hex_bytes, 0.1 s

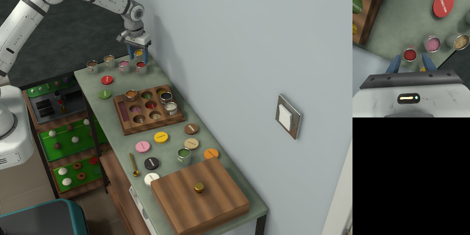R -198 1113 1543, 1 100 0, -86 1 51, 58. Base. Camera 1186, -3 68 73, 100 4 0

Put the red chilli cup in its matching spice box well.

7FD7FC7FD80080080078C800800800
